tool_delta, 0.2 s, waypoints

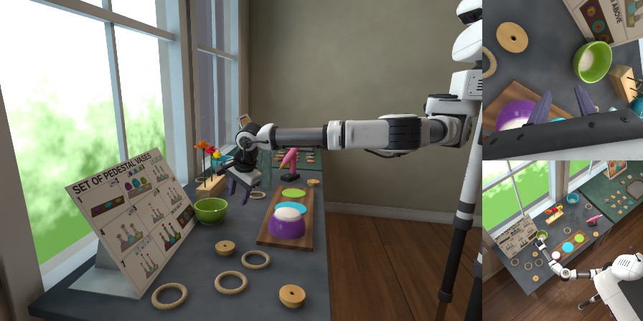R -11 344 847, -16 92 35, -70 -35 62, 45. Base. Camera 1255, 0 26 97, 100 0 0

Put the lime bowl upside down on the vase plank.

R493541521515514483500 B500500500
